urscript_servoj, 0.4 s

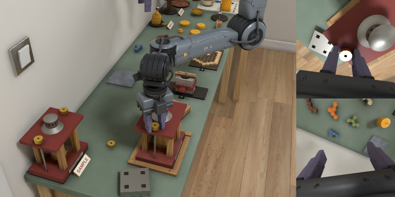R joints -35 -1 9 136 24 -102 -31, 218 -326 268, 0 0 -100, 0 100 0, 94. L joints -1 3 6 93 51 -94 39, 391 365 171, 0 0 -100, -99 -11 0, 33. Torso joints 788. Base. Camera 639 1112 869, -23 -76 -60, -96 29 0
servoj([-0.6083, -0.0096, 0.1657, 2.3727, 0.4142, -1.7875, -0.5473]) # right
rq_move(0) # right
servoj([-0.0118, 0.0586, 0.1024, 1.6213, 0.8974, -1.6464, 0.6878]) # left
rq_move(166) # left
set_torso([0.788])
set_base([0.000, 0.000, 0.0000])

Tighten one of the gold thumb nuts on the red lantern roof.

servoj([-0.6077, -0.0071, 0.1659, 2.3768, 0.4136, -1.7928, -0.5451]) # right
servoj([0.0351, 0.0937, 0.0351, 1.5672, 1.2141, -1.6710, 1.3884]) # left
set_torso([0.786])
set_base([0.000, 0.000, -0.0004])
